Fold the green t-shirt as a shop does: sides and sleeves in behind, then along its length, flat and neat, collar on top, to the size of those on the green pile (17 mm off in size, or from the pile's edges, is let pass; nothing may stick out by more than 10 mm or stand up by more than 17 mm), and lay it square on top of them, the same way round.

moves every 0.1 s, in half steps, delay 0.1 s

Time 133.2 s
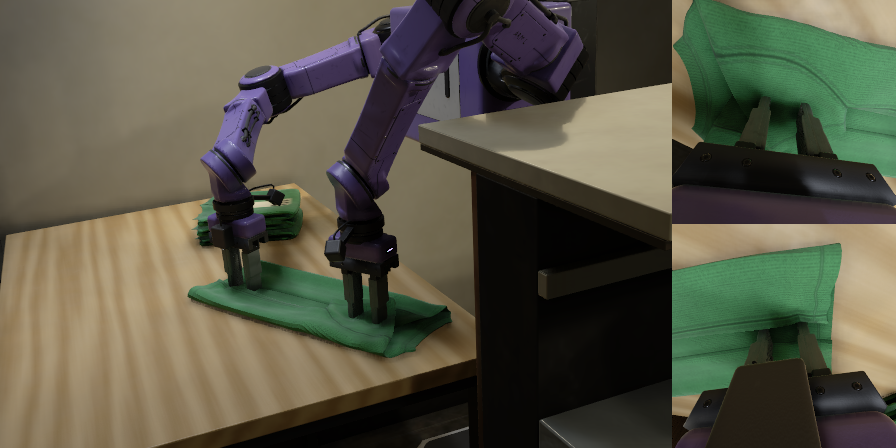C519 R448634558501600500419500558034e458562640 L501633519500600500419500558034e537513478

R450504484500474500500e506510477 L484502537500474500500
R452502483500472500500e506506477 L485502538500474500500
R455504482500472500500 L484502541500474500500
R456504483499472503500 L485502543503472501500
R461504484499472503500 L486502545503472501500
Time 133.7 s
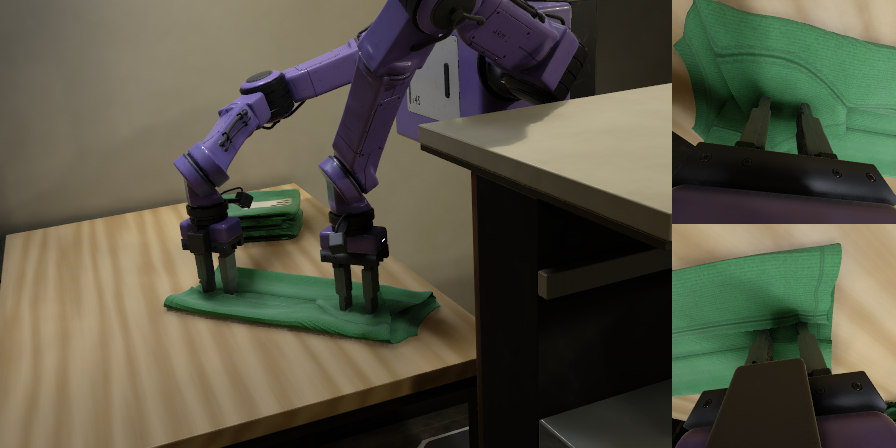C519 R438634554501600500408501540034e459564634 L498633527500600499409500541034e529512485

R465502484499472503500 L487502546502472499500
R468504484500472500500 L490502547500472500500e468500535
R472504485500472500500 L491502549500472500500
R475504485500474500500 L491502549500472500500
R481502485499474503500 L491502551500472500500
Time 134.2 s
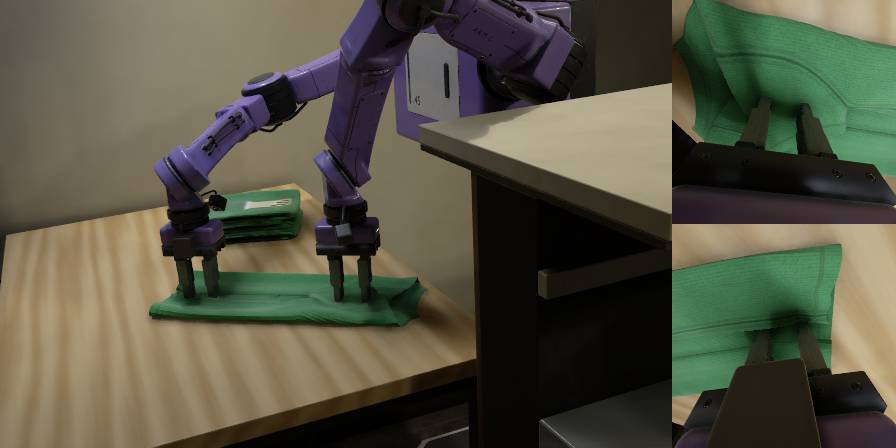C519 R431634551501600500402501520034e461564628 L496633537500600500402500520034e522511493

R484504486499474503500 L491502551500474500500
R487504486498472501500e509506487 L493502550501474502500
R490502489498474501500e506508486 L493502550503474501500
R495504489500474500500e508508485 L495502549503474501500
R497504490500476500500 L495502549502474499500
